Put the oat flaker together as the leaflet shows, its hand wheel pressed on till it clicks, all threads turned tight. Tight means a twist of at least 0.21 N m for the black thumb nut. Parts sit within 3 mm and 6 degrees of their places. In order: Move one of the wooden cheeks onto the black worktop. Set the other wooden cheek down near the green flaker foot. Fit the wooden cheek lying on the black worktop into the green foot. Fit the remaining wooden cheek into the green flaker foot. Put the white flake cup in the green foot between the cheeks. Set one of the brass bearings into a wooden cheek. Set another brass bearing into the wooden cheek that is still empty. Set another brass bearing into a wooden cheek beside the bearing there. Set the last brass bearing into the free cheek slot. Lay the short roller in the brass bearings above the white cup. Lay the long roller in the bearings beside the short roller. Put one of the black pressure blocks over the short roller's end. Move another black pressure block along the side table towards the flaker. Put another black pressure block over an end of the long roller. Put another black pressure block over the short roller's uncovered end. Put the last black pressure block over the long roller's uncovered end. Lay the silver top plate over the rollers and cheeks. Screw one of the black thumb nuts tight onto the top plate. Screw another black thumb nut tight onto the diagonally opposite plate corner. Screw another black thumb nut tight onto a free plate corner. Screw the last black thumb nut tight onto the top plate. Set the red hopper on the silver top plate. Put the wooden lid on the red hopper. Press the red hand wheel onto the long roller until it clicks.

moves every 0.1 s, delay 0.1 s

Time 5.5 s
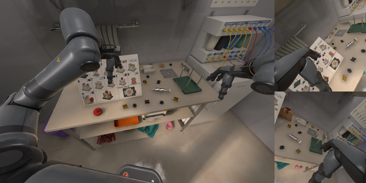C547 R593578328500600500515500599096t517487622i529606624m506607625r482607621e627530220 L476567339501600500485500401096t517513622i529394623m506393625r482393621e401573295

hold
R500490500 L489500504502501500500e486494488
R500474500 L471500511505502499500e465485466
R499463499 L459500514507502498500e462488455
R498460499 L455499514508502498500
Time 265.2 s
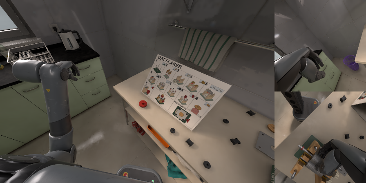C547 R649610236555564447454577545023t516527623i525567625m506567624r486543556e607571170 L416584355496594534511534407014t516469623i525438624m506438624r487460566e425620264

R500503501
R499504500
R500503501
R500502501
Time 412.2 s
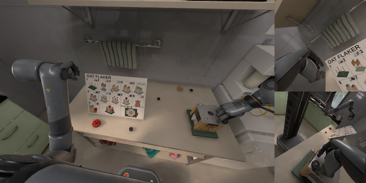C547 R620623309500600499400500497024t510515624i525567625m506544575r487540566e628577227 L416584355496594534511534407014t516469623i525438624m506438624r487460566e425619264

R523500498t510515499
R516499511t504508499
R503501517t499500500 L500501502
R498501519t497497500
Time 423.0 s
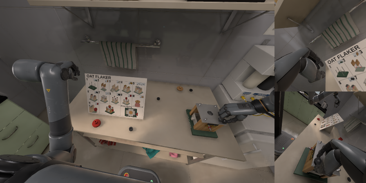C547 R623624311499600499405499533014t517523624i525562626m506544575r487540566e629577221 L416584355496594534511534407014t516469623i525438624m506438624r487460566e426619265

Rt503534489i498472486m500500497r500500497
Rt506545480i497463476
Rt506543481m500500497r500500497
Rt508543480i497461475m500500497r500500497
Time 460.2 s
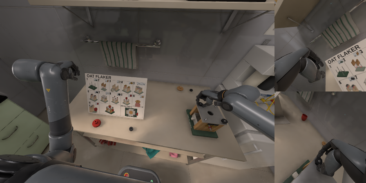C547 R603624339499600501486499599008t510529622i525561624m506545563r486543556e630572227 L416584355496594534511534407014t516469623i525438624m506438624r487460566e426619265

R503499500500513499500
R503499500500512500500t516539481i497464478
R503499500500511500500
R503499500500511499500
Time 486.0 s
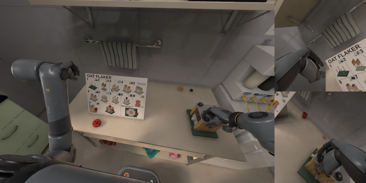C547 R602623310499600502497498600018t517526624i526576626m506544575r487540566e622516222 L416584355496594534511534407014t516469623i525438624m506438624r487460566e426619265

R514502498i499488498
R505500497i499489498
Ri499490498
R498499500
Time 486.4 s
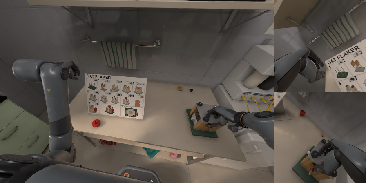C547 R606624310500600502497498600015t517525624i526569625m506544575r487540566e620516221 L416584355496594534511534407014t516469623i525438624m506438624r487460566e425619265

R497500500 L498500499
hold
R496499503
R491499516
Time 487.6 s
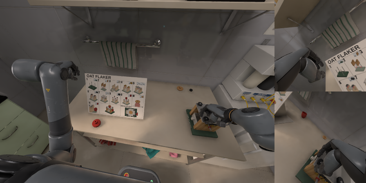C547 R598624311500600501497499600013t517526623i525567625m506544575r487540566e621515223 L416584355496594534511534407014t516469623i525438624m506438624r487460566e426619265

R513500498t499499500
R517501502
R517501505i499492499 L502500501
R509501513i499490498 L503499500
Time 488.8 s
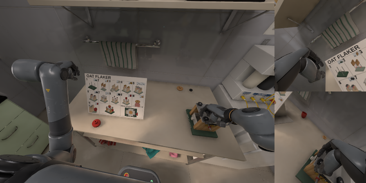C547 R598624311500600501497499600014t518525624i525568625m506544575r487540566e621515223 L416584355496594534511534407014t516469623i525438624m506438624r487460566e426619265

R514501498t499499500 L502499500
R517501501i500495499
R516501504i499492499
R508501513i499490498
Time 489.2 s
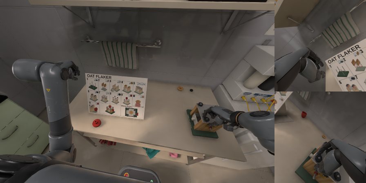C547 R603624310500600502497498600017t517525624i526574626m506544575r487540566e622516222 L417584355496594534511534407014t516469623i525438624m506438624r487460566e426619265

R497501519i499491498
R489500511i500497499
R485499502i500502501
R483499498
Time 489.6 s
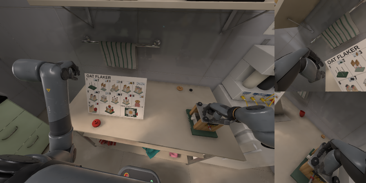C547 R601624315500600501497499600016t514522624i525565624m506544575r487540566e621516227 L416584355496594534511534407014t516469623i525438624m506438624r487460566e425619265

R486500495t504505500 L498500499
R496499486t504507499i500501500
R504499480t503506499
R509500489t501501500
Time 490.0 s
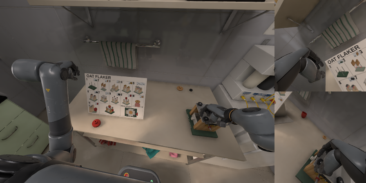C547 R598624311500600501497499600014t517526624i525567625m506544575r487540566e621516223 L416584355496594534511534407014t516469623i525438624m506438624r487460566e426619265

R514501498t499499500 L502499499
R518501501
R517501501t499499500i499492499
R512501498i499490498 L502499500
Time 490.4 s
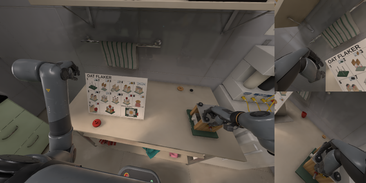C547 R603624310499600502497498600017t517525623i526575626m506544575r487540566e622516221 L417584355496594534511534407014t516469623i525438624m506438624r487460566e426619265

Ri499489498
hold
Ri499487497
R501501500t500496500i499490497
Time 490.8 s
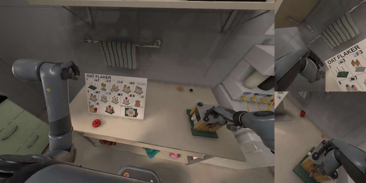C547 R605624310499600502497498600017t517525624i526574626m506544575r487540566e621516221 L417584355496594534511534407014t516469623i525438624m506438624r487460566e426619265

R501501504i499490497 L500499498
R500501506500502500500t500497500
R498500504500509500500
R495500501500515500500
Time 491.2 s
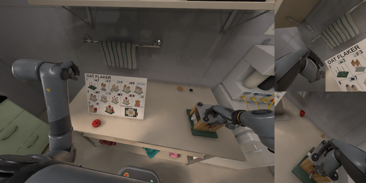C547 R604624312499600502500498600017t517521624i525567624m506544575r487540566e621516224 L416584355496594534511534407014t516469623i525438624m506438624r487460566e425619265

R493500500500518500500i500498500e495493511
R492500500500518500500i500499500 L499500499
R492500499500517500500i500500501
R493500499500515500500i500501500
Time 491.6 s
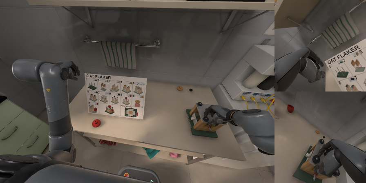C547 R602624313499600501526499597017t517521624i525566624m506544575r487540566e620514228 L416584355496594534511534407014t516469623i525438624m506438624r487460566e425619265

R496500499500509499500i500502500
R499500499i500502500
L501500501
Ri500502501
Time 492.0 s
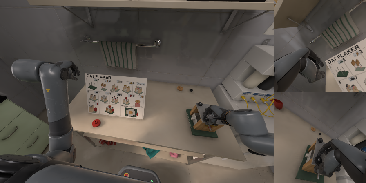C547 R600624312500600501536499593018t517521624i526569624m506544575r487540566e620515229 L416584355496594534511534407014t516469623i525438624m506438624r487460566e426619265

Rt500504500i500498501 L500500500
Rt500505500i500496500
Rt500505500i499494500
Rt500504500i500499500
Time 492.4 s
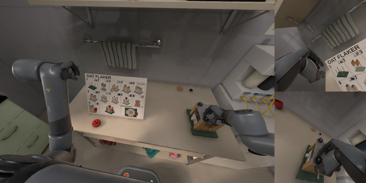C547 R600624312500600501536498593014t517525624i525568625m506544575r487540566e620515229 L416584355496594534511534407014t516469623i525438624m506438624r487460566e426619265

Rt500504500
R500500499t500504500
Rt500501500i499495499
Rt502517495i498478493m500500498r500500498
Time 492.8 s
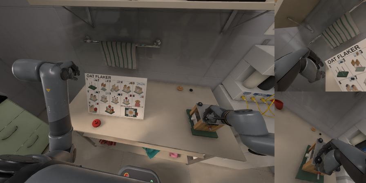C547 R600624312500600501536498593011t517529624i525568625m506544575r487540566e620514229 L416584355496594534511534407014t516469623i525438624m506438624r487460566e426619265

Rt504531487i497465484m500500497r500500497
Rt505539480i496460477
Rm500500497r500500497
Rt508539481i497460477m500500497r500500497
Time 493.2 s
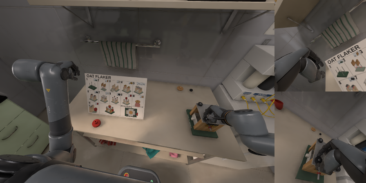C547 R600624312500600501536499593006t513531623i525565625m506544572r487540564e620515229 L416584355496594534511534407014t516469623i525438624m506438624r487460566e426619265

Rm500500497
Ri497460477m500500497r500500497
Rt513538481m500500497
hold
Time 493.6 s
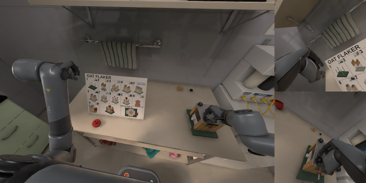C547 R600624312500600502536498593006t511532622i525564625m506544568r487540560e620515229 L416584355496594534511534407014t516469623i525438624m506438624r487460566e426619265

Rm500500497r500501498
hold
hold
R502499499500507500500t513538481m500501498r500501499
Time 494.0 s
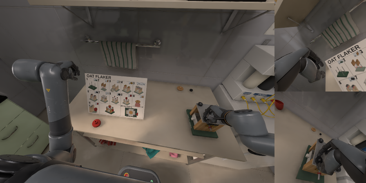C547 R600624312500600502536498593006t512532622i525564625m506544565r487541558e620515229 L416584355496594534511534407014t516469623i525438624m506438624r487460566e426619265

R502499499500513500500
R502499499500515500500e497497511
R502499499500515500500
R501499499500515499500t514538480i497459476r500501499
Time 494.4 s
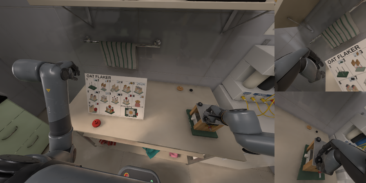C547 R600625312500600502554499584007t512532623i525564625m506545563r487542557e619515233 L416584355496594534511534407014t516469623i525438624m506438624r487460566e426619264

R501499499500515499500
R501499499500513500500e497500510
R501499499500512500500e501504505
R501499499500511500500e503507504
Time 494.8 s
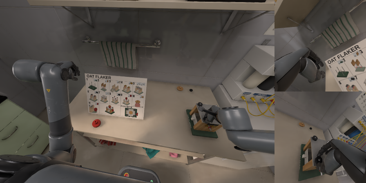C547 R600625312500600502569499573007t513532623i525564625m506545563r486543556e618515237 L416584355496594534511534407014t516469623i525438624m506438624r487460566e426619265

R501499499500511500500e502506505
R501499499500511500500
R501499499499511500500
R501499500499510499500e497501509
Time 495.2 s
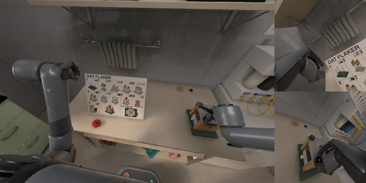C547 R600625312500600501579499561007t513532623i525564625m506545563r486543556e618516240 L416584355496594534511534407014t516469623i525438624m506438624r487460566e426619265

R501499499500510499500t514539480e501505506
R501499499500508500500
R501499499500506500500
R501499499500505500500t516539479
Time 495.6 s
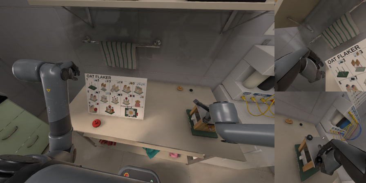C547 R600625312501600501585499553007t512532623i525564625m506545563r486543556e617516243 L416584355496594534511534407014t516469623i525438624m506438624r487460566e426619265

R501499499500504500500
R501499499500504500500
R501499499500504500500
R501499499500504500500
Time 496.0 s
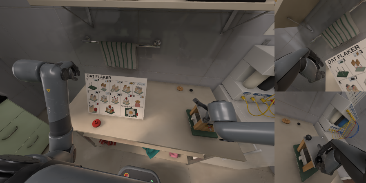C547 R600625312501600501587499549007t513532623i525564625m506545563r486543556e617516244 L416584355496594534511534407014t516469623i525438624m506438624r487460566e426619265

R501499499500504500500
R501499499500505500500
R501499500500505500500t517539479
R501499500500504500500
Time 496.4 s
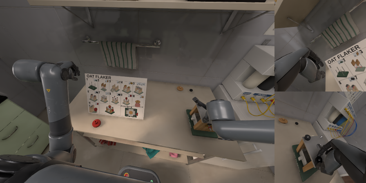C547 R600625312501600501590499544007t513532623i525564625m506545563r486543556e616516246 L416584355496594534511534407014t516469623i525438624m506438624r487460566e426619265

R501499499500504500500
R501499500500504500500
R501499500500505500500e500502502
R501499500500505500500e501504501
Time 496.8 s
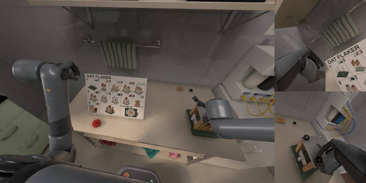C547 R600625312501600501592499540007t514531623i525564625m506545563r486543556e615516247 L416584355496594534511534407014t516469623i525438624m506438624r487460566e426619265

R501499500500504500500e501503501
R501499500500504500500e501503502
R501499500500505500500e500502503
R501499500500505500500e499501503
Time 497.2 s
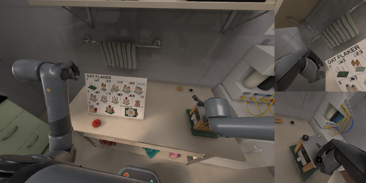C547 R600625312501600501594499535007t514531623i525564625m506545563r486543556e616517247 L416584355496594534511534407014t516469623i525438624m506438624r487460566e426619265

R501499500500505500500t517540479i498459476e498500504
R500500500500499500500e500500500
hold
hold
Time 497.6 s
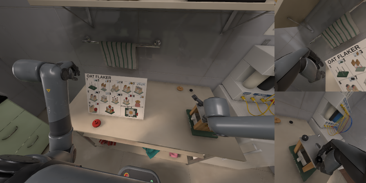C547 R600625312501600501593499536007t514531623i525564625m506545563r486543556e616517247 L416584355496594534511534407014t516469623i525438624m506438624r487460566e426619265

hold
hold
Rt511524491i498475490
Rt501502500i500497500
Rt500499500i500501500
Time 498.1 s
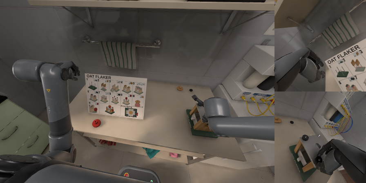C547 R600625312501600501593499536008t514530623i525565625m506545563r486543556e616517247 L416584355496594534511534407014t516469623i525438624m506438624r487460566e426619265

Rt501499500i500501500
Rt502499500i500502500
Rt501498500i500502500
Rt502490500i501508500m500499504r500499503
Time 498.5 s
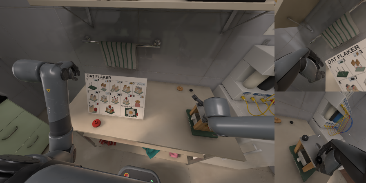C547 R600625312501600501594499535012t514528623i525568625m506545563r486543556e616517248 L416584355496594534511534407014t516469623i525438624m506438624r487460566e426619265

Rt503488500i501509500m500500506r500499505
Rt503493500i501505500m500500506r500499505
Ri500500499m500500506r500499505
R500491499t501501500m500499505r500499505
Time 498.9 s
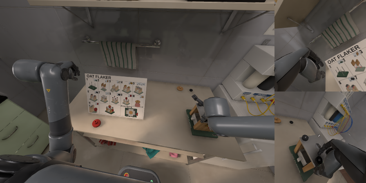C547 R600625312501600501594499535025t517518623i526575625m506545570r487542562e616517248 L416584355496594534511534407014t516469623i525438624m506438624r487460566e426619265

R500473500t500501500i500498500m500499504r500499504
R500467500r500499503
R499480499
hold
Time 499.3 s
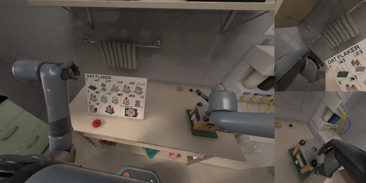C547 R600615312501600501594499535023t517519623i526573625m506544574r487540566e618517240 L416584355496594534511534407014t516469623i525438624m506438624r487460566e426619265

hold
hold
hold
R500490499
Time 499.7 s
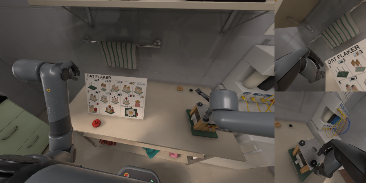C547 R600615312501600501594499535023t517519623i526573625m506544574r487540566e618516240 L416584355496594534511534407014t516469623i525438624m506438624r487460566e426619265

R501479499
R500467500
R500459500
R500454500
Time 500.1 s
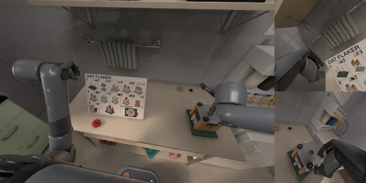C547 R600602312501600501594499535023t517519623i526573625m506544574r487540566e622519231 L416584355496594534511534407014t516469623i525438624m506438624r487460566e426619265

R500453500
R500453501
R500456500
R500464500
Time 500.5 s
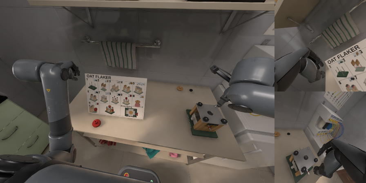C547 R600582312501600501594499535023t517519623i526573625m506544574r487540566e624522225 L416584355496594534511534407014t516469623i525438624m506438624r487460566e426619265

R500474500
R500486501
hold
R500500500
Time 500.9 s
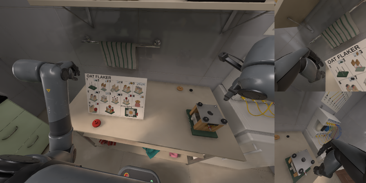C547 R600575312501600501594499535023t517519623i526573625m506544574r487540566e624522225 L416584355496594534511534407014t516469623i525438624m506438624r487460566e426619265

hold
hold
B500500506
B500500518
B500500533
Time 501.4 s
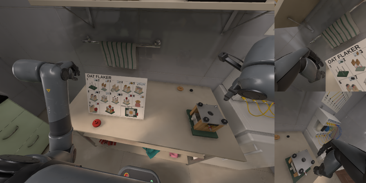C547 R600575312501600501594499535023t517519623i526573625m506544574r487540566e624522225 L416584355496594534511534407014t516469623i525438624m506438624r487460566e425619265

R498500501 L498500500 B500500545
B500500555
R498499501 L498500499 B500500563
L499500499 B500500570
